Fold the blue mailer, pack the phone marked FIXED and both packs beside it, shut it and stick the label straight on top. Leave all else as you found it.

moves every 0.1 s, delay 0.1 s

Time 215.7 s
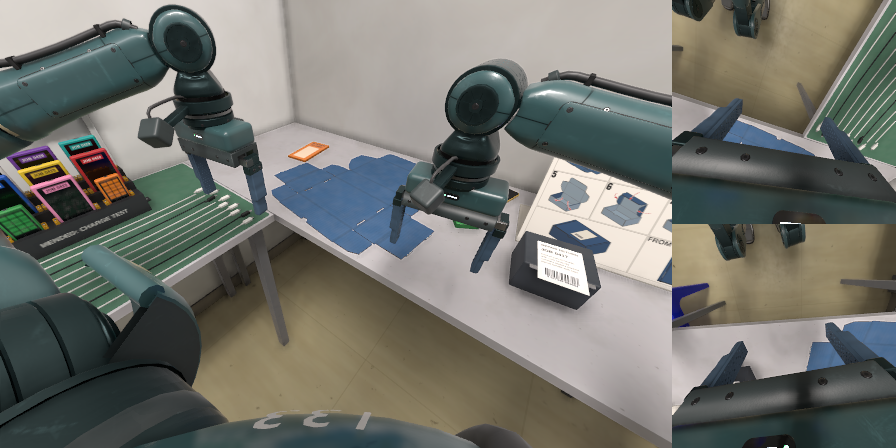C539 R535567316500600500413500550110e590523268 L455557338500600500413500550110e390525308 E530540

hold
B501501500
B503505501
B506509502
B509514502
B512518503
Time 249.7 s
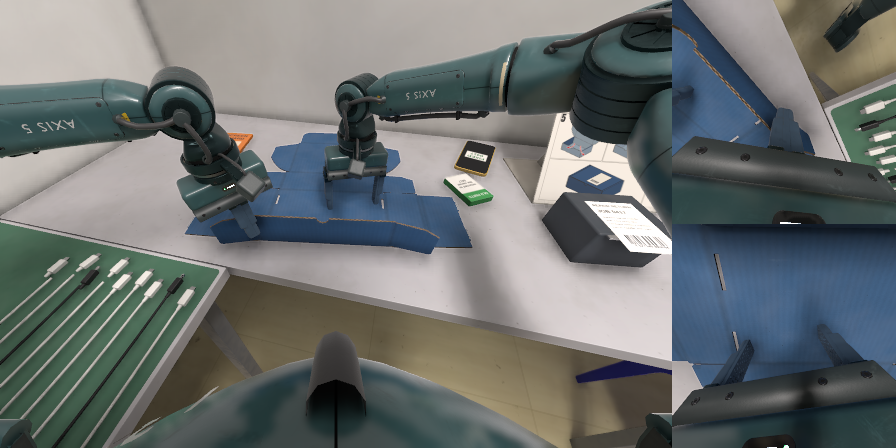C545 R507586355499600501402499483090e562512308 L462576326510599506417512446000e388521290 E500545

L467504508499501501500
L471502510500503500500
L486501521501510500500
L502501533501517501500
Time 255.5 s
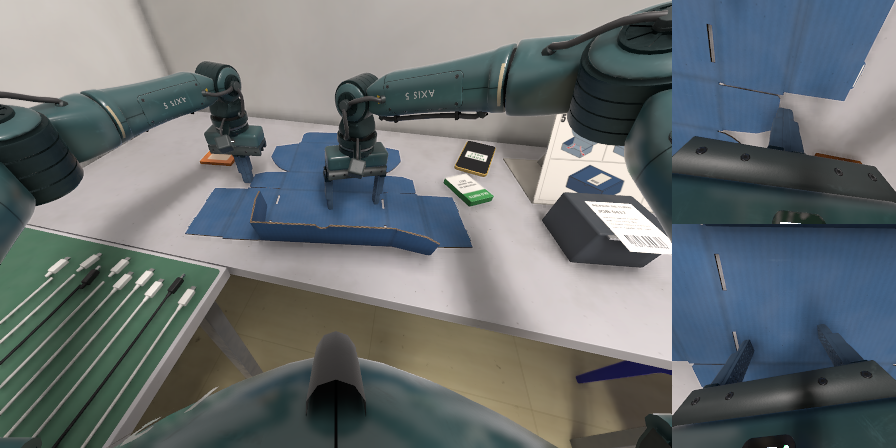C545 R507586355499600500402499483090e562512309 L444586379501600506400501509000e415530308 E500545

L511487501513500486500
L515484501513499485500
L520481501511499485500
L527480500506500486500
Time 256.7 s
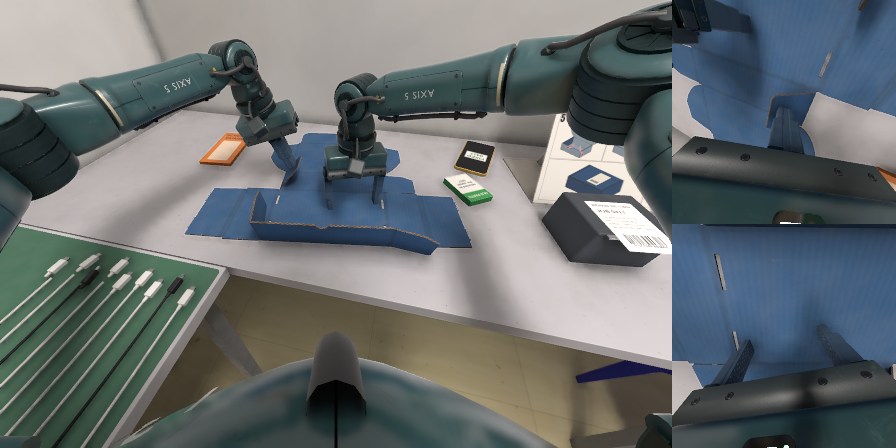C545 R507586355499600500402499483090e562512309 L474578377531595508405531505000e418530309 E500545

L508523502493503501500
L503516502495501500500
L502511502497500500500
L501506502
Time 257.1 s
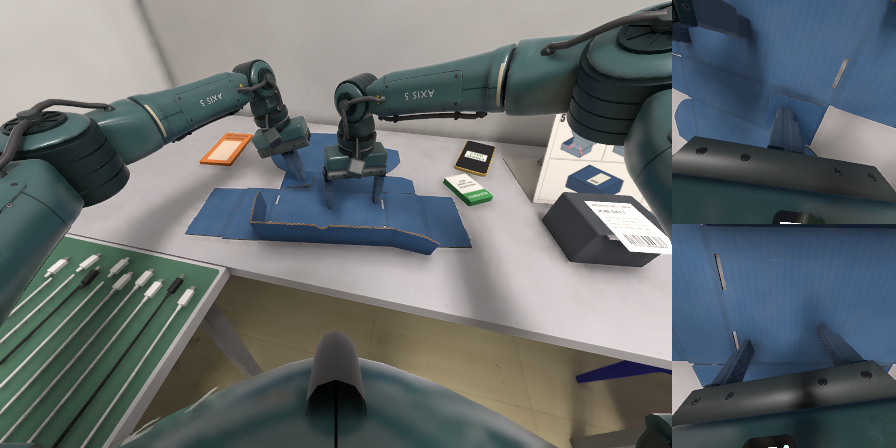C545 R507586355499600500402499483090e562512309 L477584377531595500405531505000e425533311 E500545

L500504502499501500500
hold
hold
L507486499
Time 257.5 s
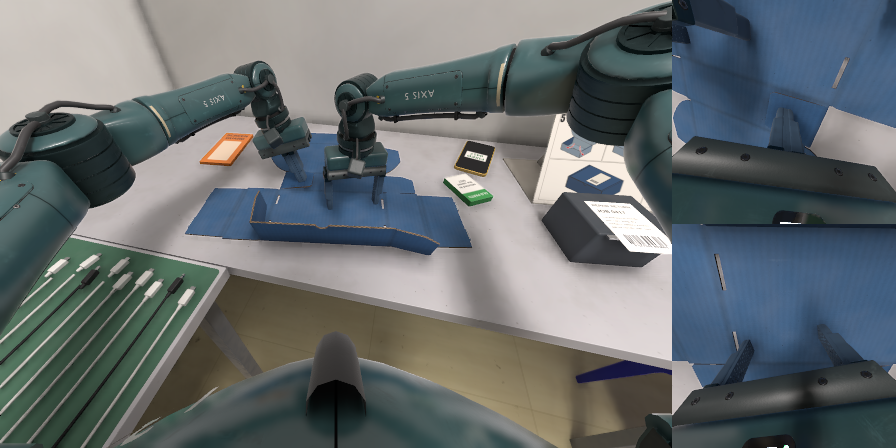C545 R507586355499600500402499483090e562512309 L477584377531595499405531505000e426533311 E500545

R501519498 L513472494500500501516
R502504499 L511476489501500503500
R506489501498500500484 L505492485500500506532
R516484505499502500500 L501501481500500508500
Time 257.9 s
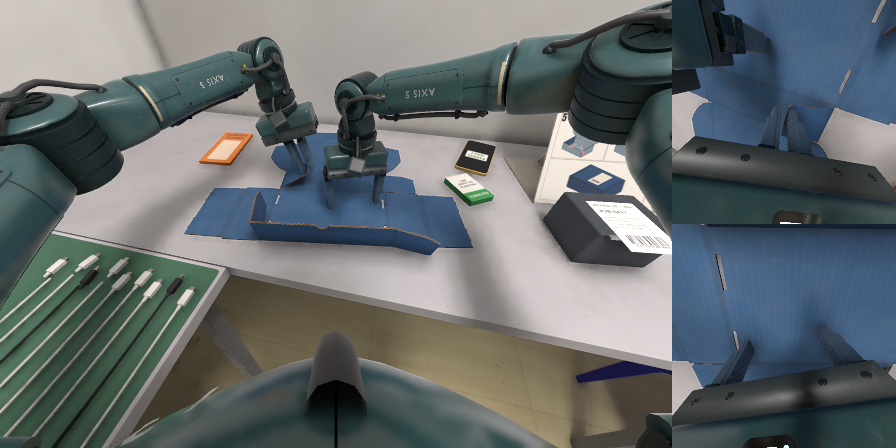C545 R508584354500600498402500483088e563511307 L481576371526596499404526505020e425527310 E500545

R524486509500504501471 L501503478501500509531
R529495511500504500500 L500506479500500508500
R531499512500504500475 L501506479500500508530
R531499512500504500500 L500506479500500508500
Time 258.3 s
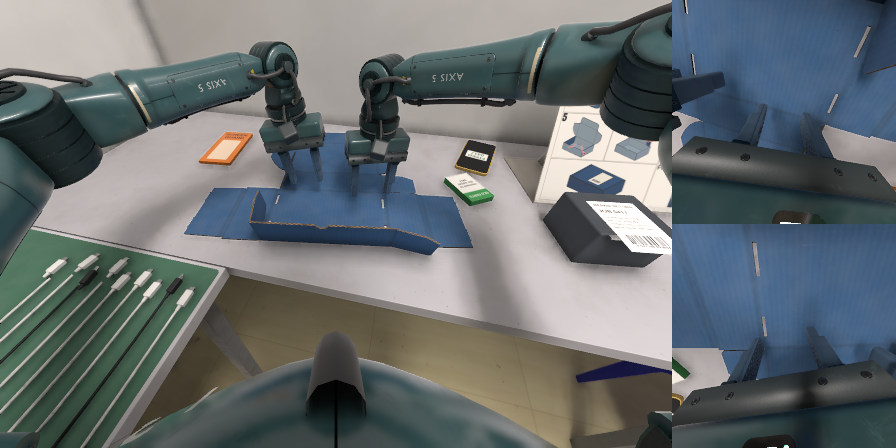C545 R520581359499600499401499488052e570510306 L482577362514599500401514505056e421525309 E500545

R531499511500504500478 L500506479500500508529e498491498
R531500511500504500500e513499496 L500505481500500508500
R531499512500504500479 L501504484500500506500
R531498512500504500500 L501503488500500504500
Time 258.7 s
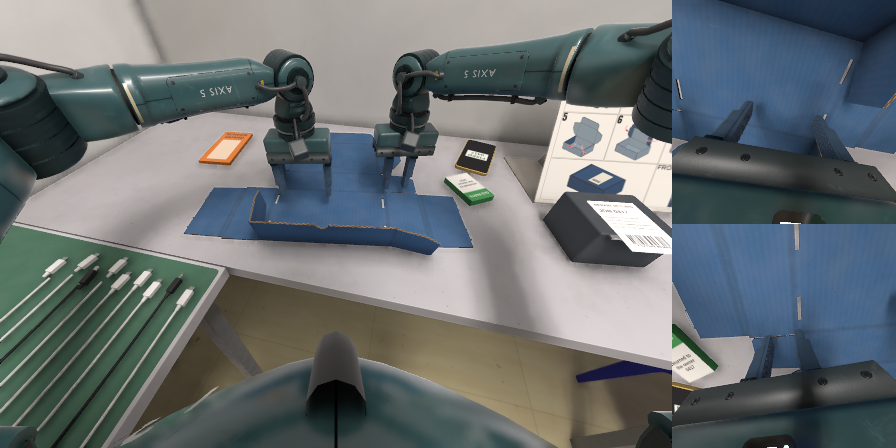C545 R532580364499600499400499494026e575511305 L482579355503600500400503505085e421522308 E500545

R530499512500504500479 L500502493500500503500
R528500511500504500500 L500501497
R524500509500503499500
R516500506500502499500
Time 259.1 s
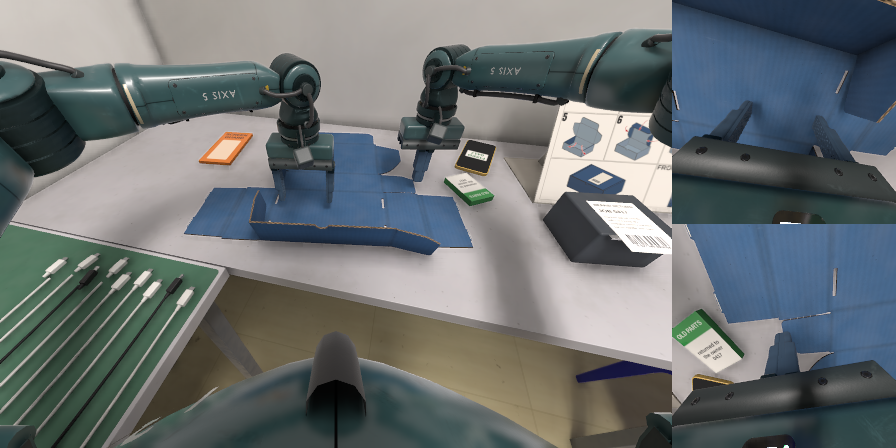C545 R545580369499600498400499500000e579512304 L482579352500600501400500505085e421521308 E500545

R509499504
R505500502501501500500 L500501500
hold
R500500500
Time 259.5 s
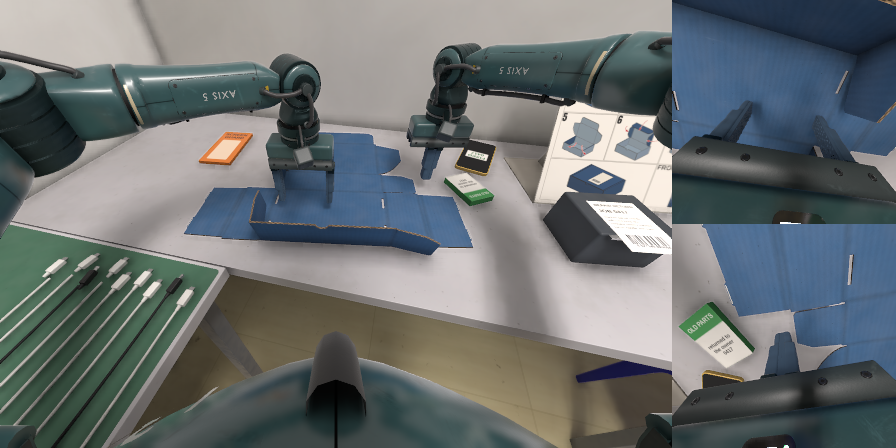C545 R548579370499600499400499502000e581513304 L482580352500600500400500505085e421521308 E500545

hold
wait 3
L500500499
L500499498
hold
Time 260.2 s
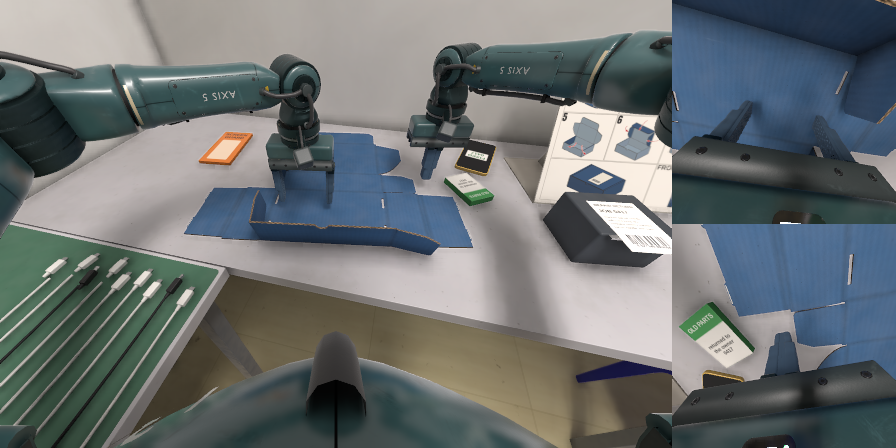C545 R548579370499600499400499502000e581513304 L482579351500600500400500505085e421521308 E500545

hold
R500502500 L500502500
R498512501 L500511500
R497522501 L500520500
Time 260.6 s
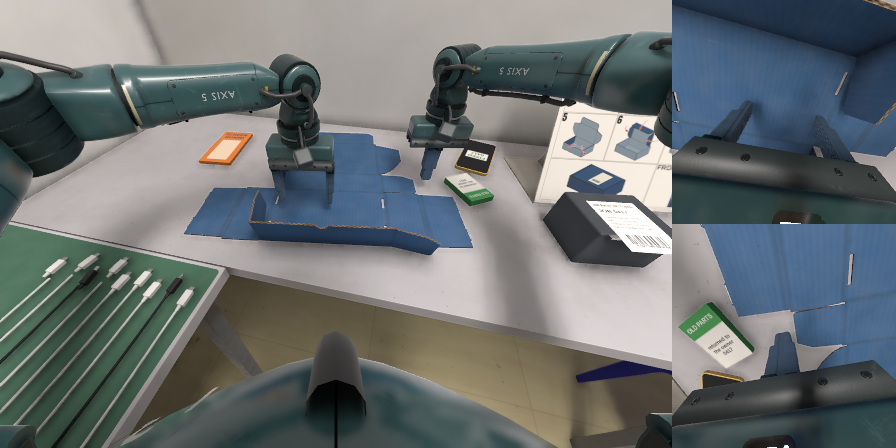C545 R548581370499600499400499502000e581514304 L482581351500600501400500505085e421522308 E500545

R497519501 L500520500
R498509501 L501516499
R498503500 L500513499
R498504500 L500518498
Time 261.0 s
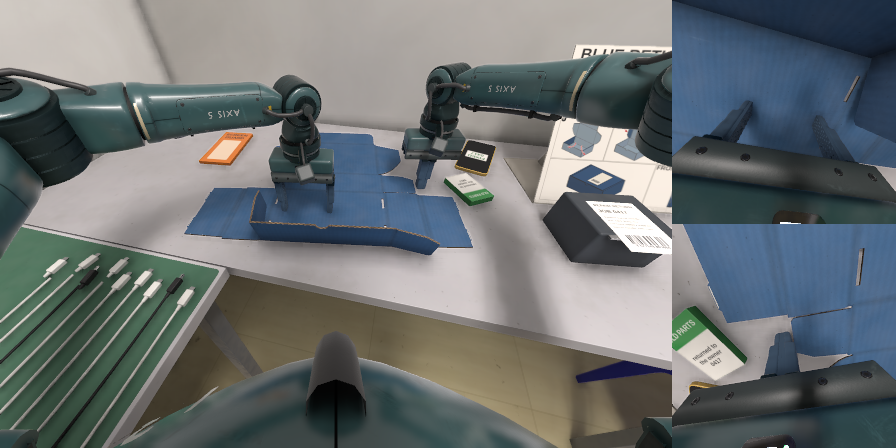C545 R547586371499600500400499502000e580517306 L482586352500600501400500505084e421524309 E500545

R495503501499500500500 L500519498
R493501502500500500500
R494498502505500503500
R494494502510500506500
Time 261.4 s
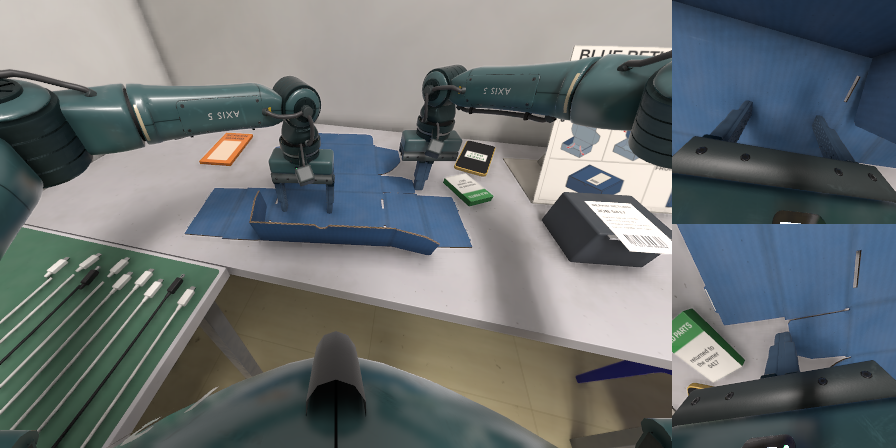C545 R546587371500600500400500502000e579517306 L482586352500600502400500505084e420525309 E500545

R493489502513500509500e525486486
R491486503514501511500
R487482503515501513500
R482480503513501514500
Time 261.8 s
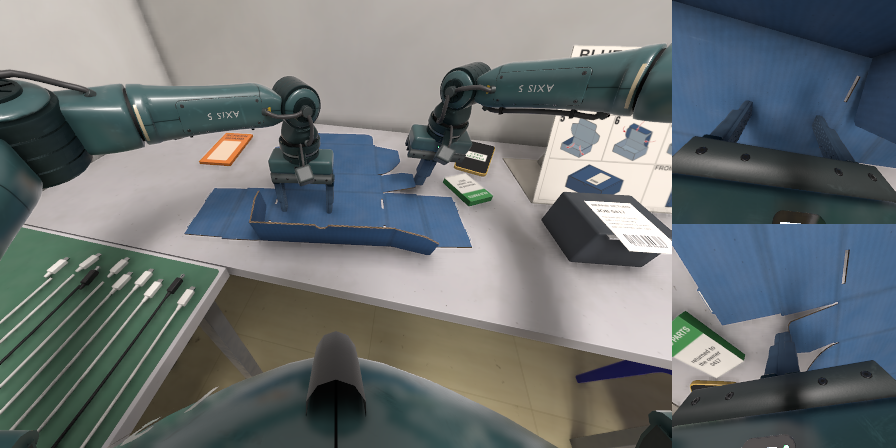C545 R544581371486596523401485503000e592511298 L482586352500600502400500505084e420525309 E500545

R474479504508501513500
R469481504503500511500
R466487504498499505500
R466491504495499501500
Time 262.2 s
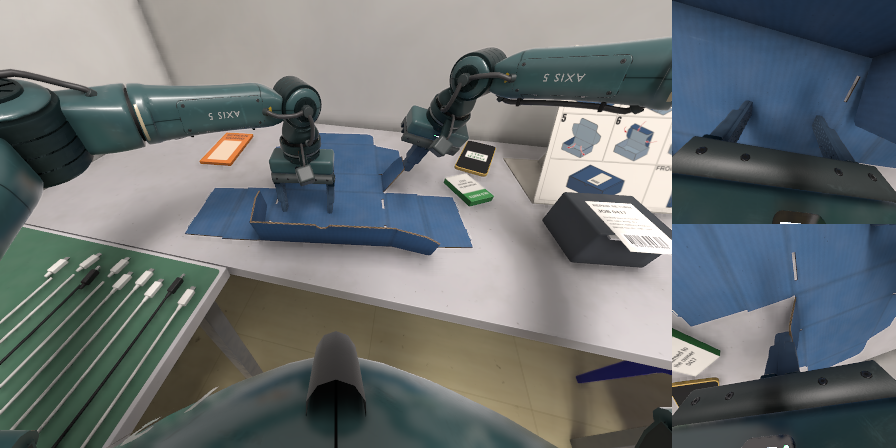C545 R534572372473591530404471502000e595510296 L482586352500600502400500505084e421525309 E500545

R466500504491500502500
R468508504488501504500
R470519504487499503500
R473526503488497501500e465518516
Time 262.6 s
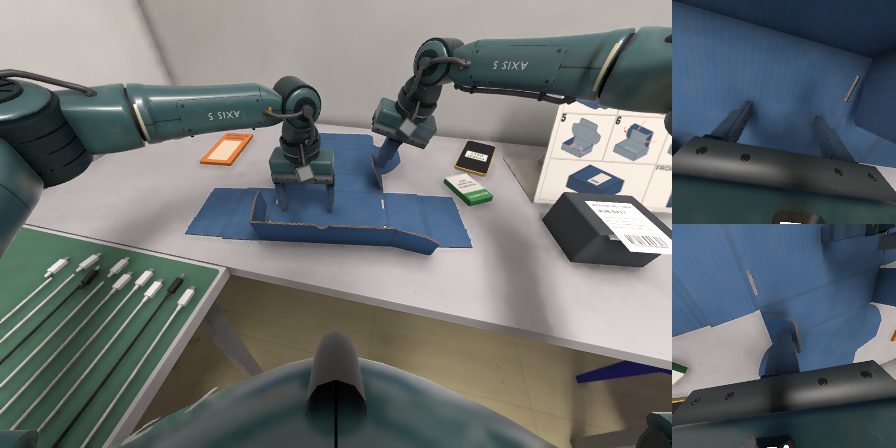C545 R520573373470594516405469506000e582512303 L482586352500600502400500505084e421525309 E500545

R483527502491497500500
R492522502494498500500
R497516502495499501500
R499510502
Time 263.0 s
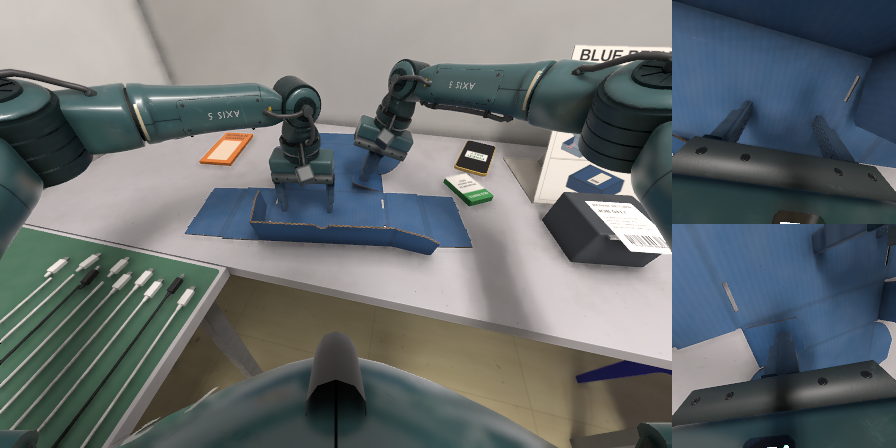C545 R513583373469595503405469507000e571520309 L482586352500600502400500505084e421525309 E500545

R500505502499499500500
R500503502
hold
hold
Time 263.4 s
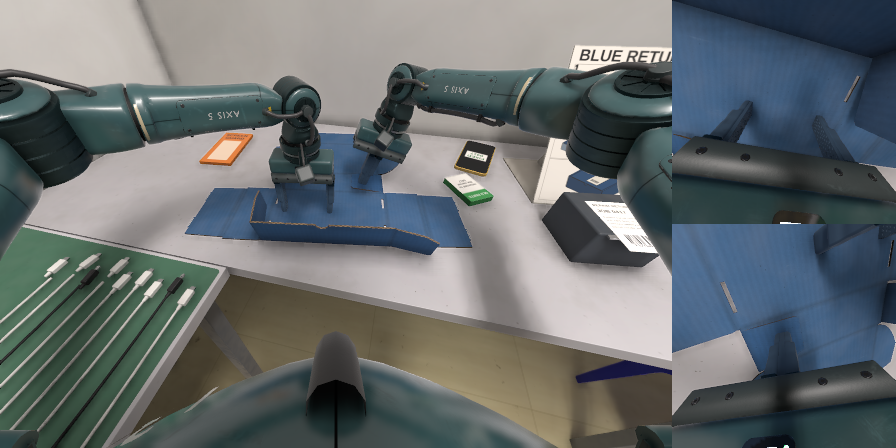C545 R513584373468595501405468506000e569522310 L482586352500600502400500505084e421525309 E500545

R502485500
R505466499500500500515
R510459501
R514464504499500499521
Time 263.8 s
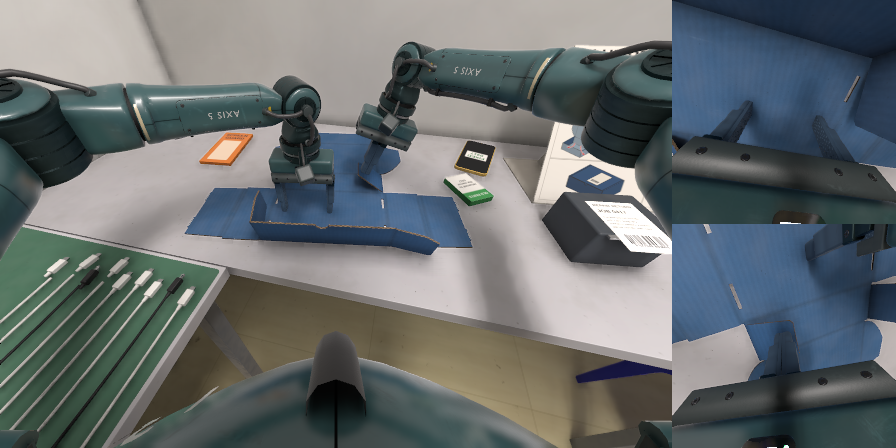C545 R515572373468595501405468506008e571516308 L482586352500600502400500505084e421525309 E500545

R516474506499500495500
R515485506498500491505
R514494506497500488500
R512498505497500486500
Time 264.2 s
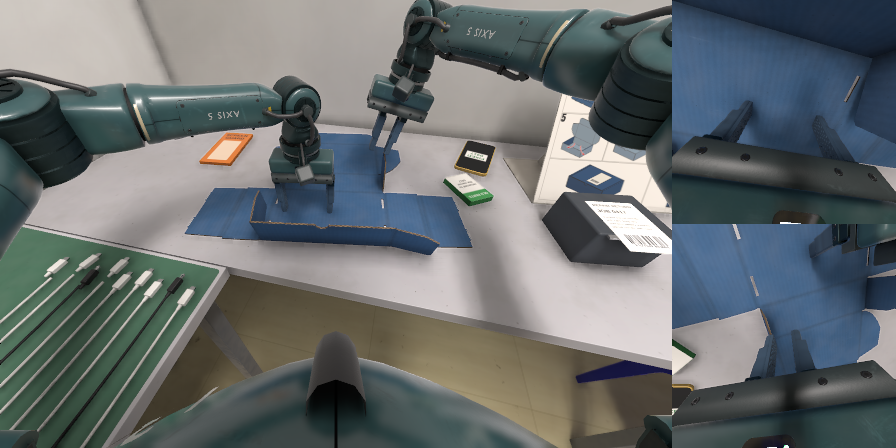C545 R521564374477597499403477507022e568513308 L482586352500600502400500505084e421525309 E500545

R510500504498500486500
R509501504498499488500
R507501504498499492500
R504502503499500495500
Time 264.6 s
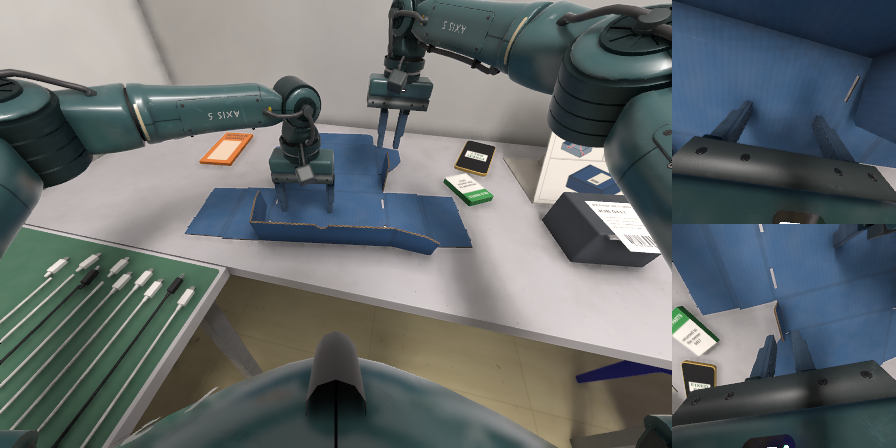C545 R526563375496600496400496506022e558513309 L482586352500600502400500505084e421525309 E500545

R502502502
hold
hold
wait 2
R500503503
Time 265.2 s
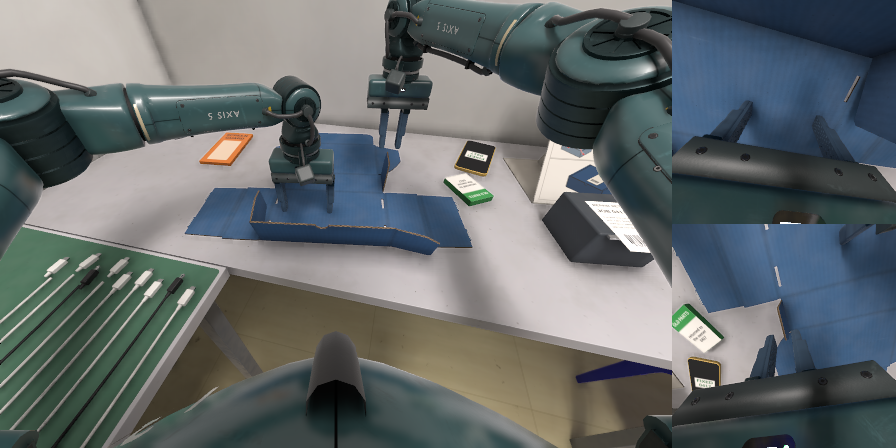C545 R526563376499600496400499507022e555513309 L482586352500600502400500505084e421525309 E500545

hold
R500503502
hold
hold
R500514501499500500497
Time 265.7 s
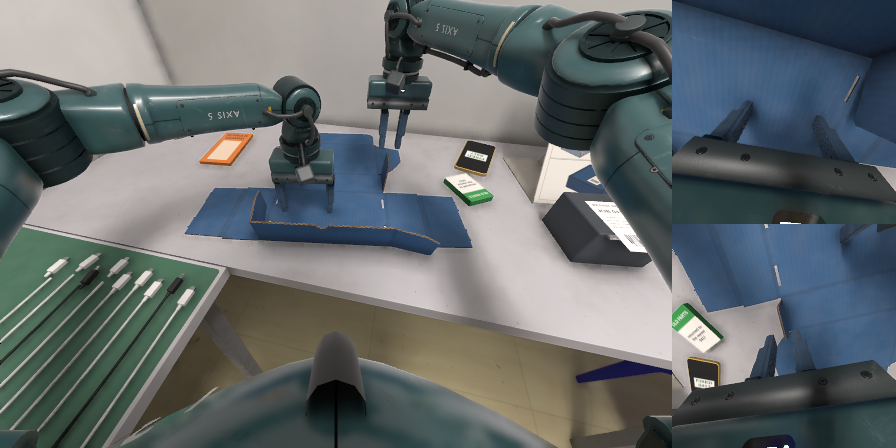C545 R526563376499600496400499507022e555514309 L482586352500600502400500505084e421525309 E500545

R499525499499500499496
R499526499
R500521499500500500496
R500513500
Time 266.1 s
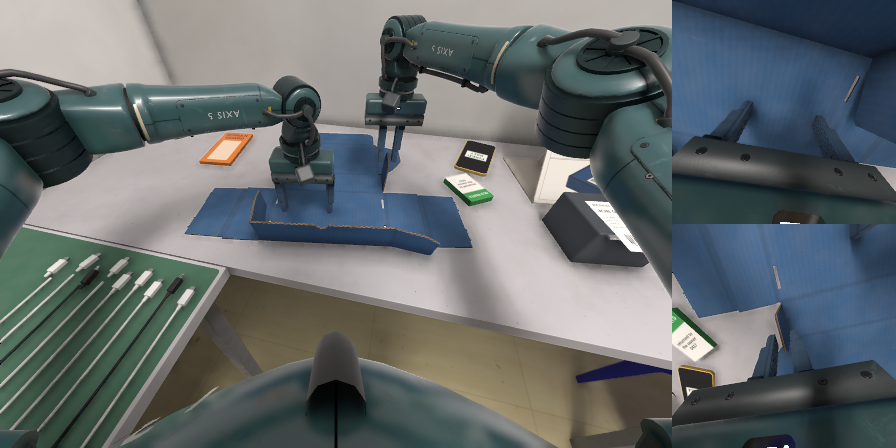C545 R526572375500600495400500506015e557516310 L482586352500600502400500505084e421525309 E500545

R500506501500500500496
hold
R500501502500500500497
hold
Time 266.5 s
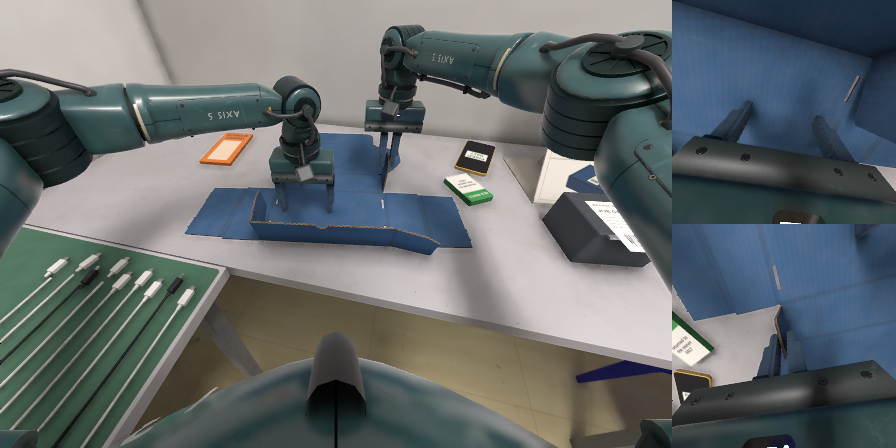C545 R526574375500600496400500507006e559517310 L482586352500600502400500505084e421525309 E500545

R500502502499500500497
R500502501
R502502501501500500500
R501500499507500499500e517482494
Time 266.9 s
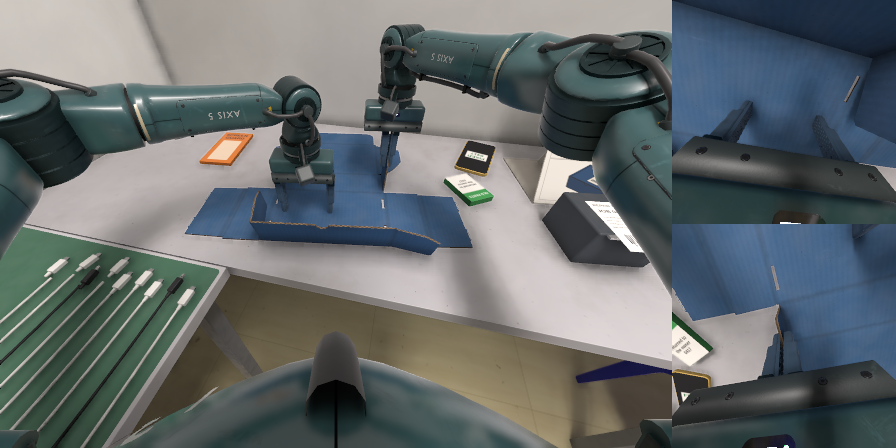C545 R526573375499600496400499506002e558517310 L482586352500600502400500505084e421525309 E500545

R501498496513501498500
R501497492518501498506
R501496489522500498500
R501497486524500497500
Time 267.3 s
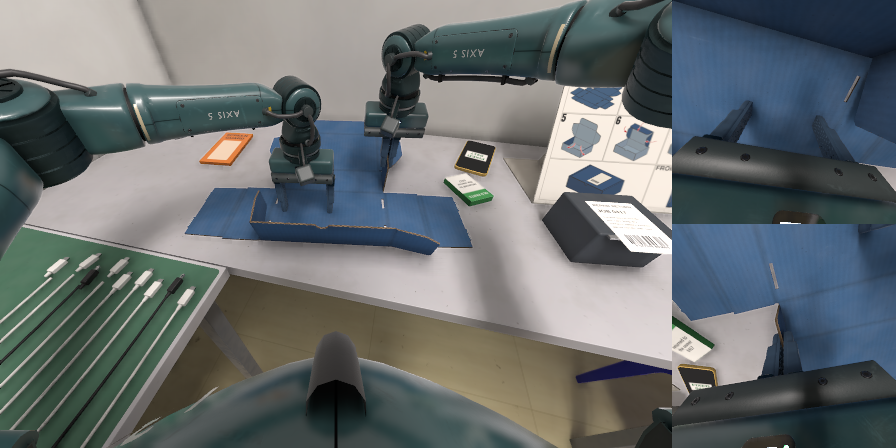C545 R525572372501598519400499507003e569507305 L482586352500600502400500505084e421525309 E500545

R501499483524501497500e523477481
R500501479516500499500e518486486
R499504476506500500500e511492491
R500509475e508498495
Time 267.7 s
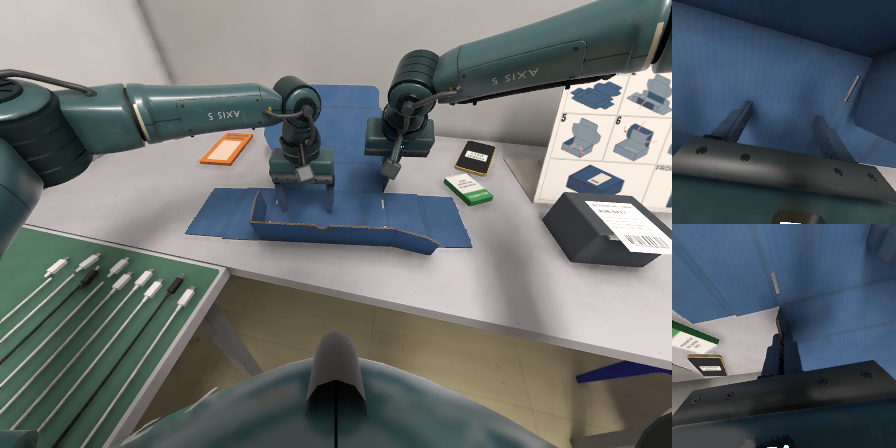C545 R525571364502588548400499506003e580497297 L482586352500600502400500505084e421525309 E500545

R500513474e509505499
R500518475e508507501
R500522477e503506502
R500524481
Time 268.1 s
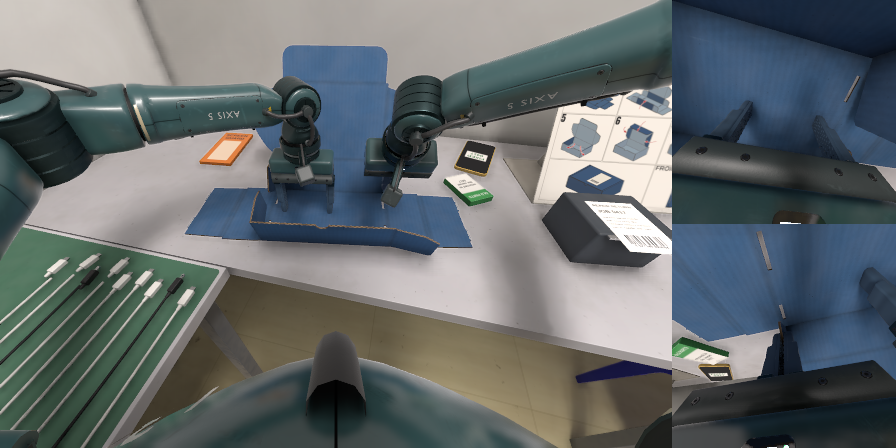C545 R524575354502587549400499506003e584497296 L482586352500600502400500505084e421525309 E500545

R501523486
R501518491
hold
hold
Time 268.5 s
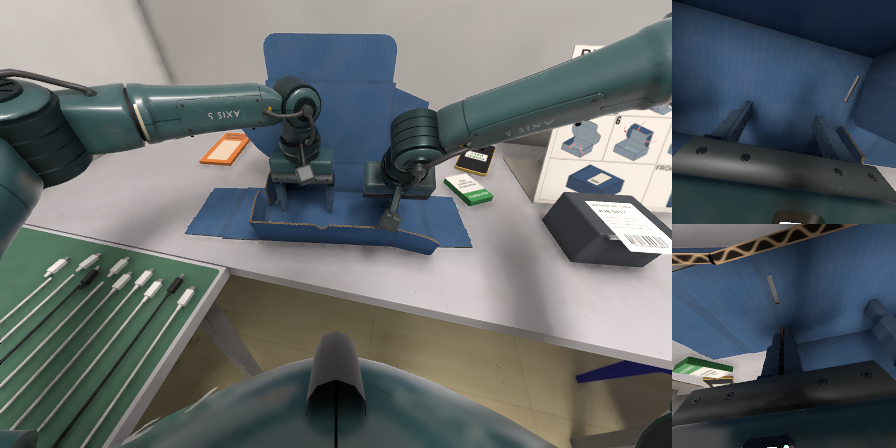C545 R524582349502587549400499506003e584499297 L482586352500600502400500505084e421525309 E500545

hold
L500507498
L499494497500500500486
L496479494506500500500
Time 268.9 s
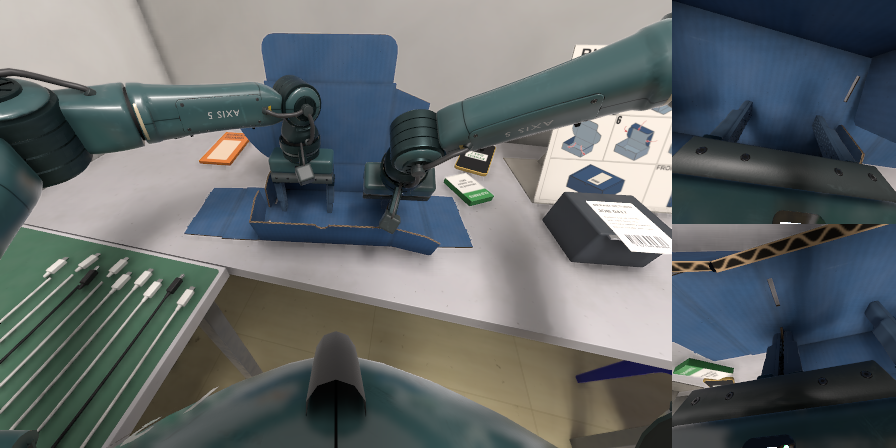C545 R524582348502588548400499506003e584499296 L482585351500600501400500505084e420524308 E500545

L492465493514500499466
L489462491519500499500
L486463490520500499469
L481469490520500499500
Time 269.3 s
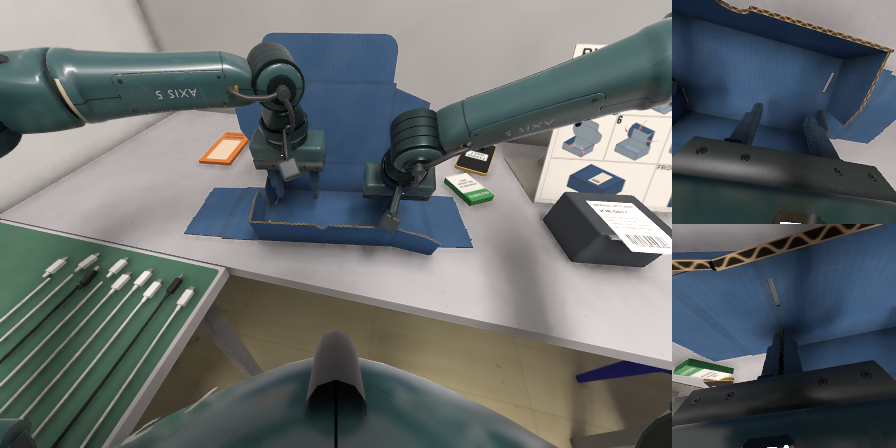C545 R524582349502588548400499506003e584499297 L478571348502597523400500505053e412516304 E500545

L476477491520500499477
L472488492518500499500
L471497494515500499500
L478501496511500499500
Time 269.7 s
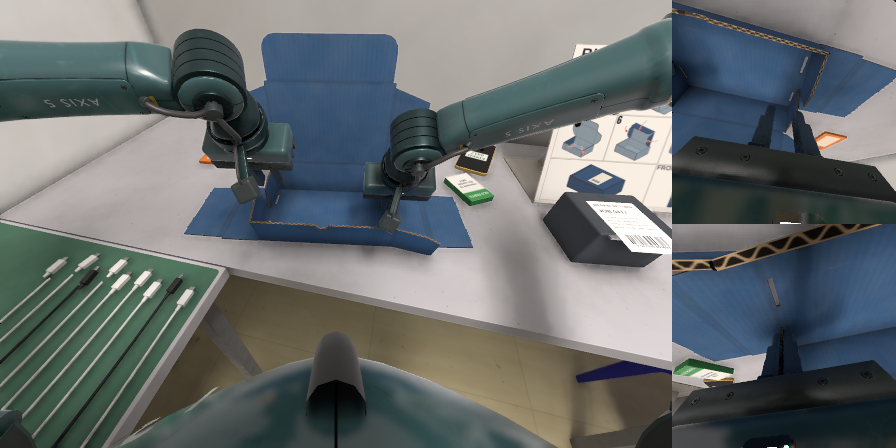C545 R524582349502588548400499506003e584499297 L467562344503586550400501505025e396512294 E500545

L487501498507500499500
L494501499e495498494
Le500497498
hold
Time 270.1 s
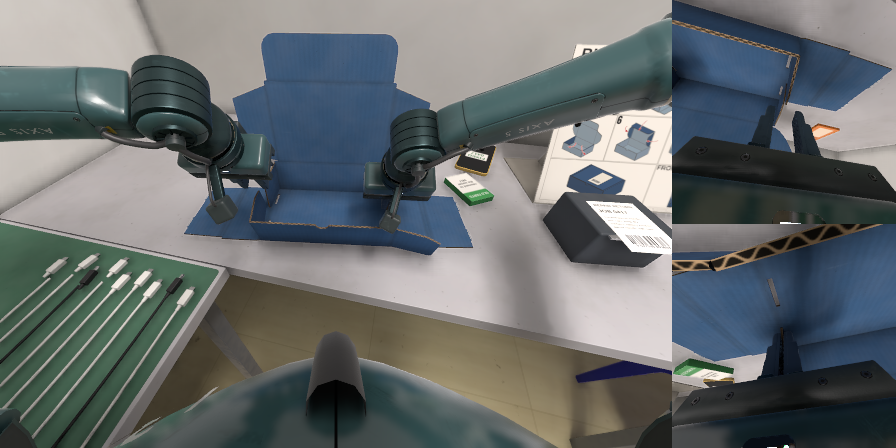C545 R524582349503588548400499506003e584499297 L462563343504582558400501506025e389513288 E500545

hold
hold
R501505500 L501518503
R500507501501501499500 L501535506
R500509501502501499500 L501539507
